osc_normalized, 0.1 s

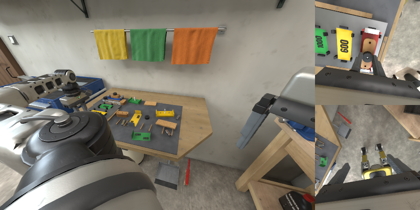R 278 29 282, 0 0 -100, 0 -100 0, 110. L 8 694 75, 0 0 -100, -78 -62 0, 28. Base. Head 56 32. Camera 90 74 429, 47 70 -54, 83 -56 0

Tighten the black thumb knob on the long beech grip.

[0.000, 0.000, 0.000, 0.000, 0.000, 0.000, -1.00, 0.000, 0.000, 0.000, 0.000, 0.000, -0.071, 0.59, 0.000, 0.000, 0.000, 0.000, 0.000]
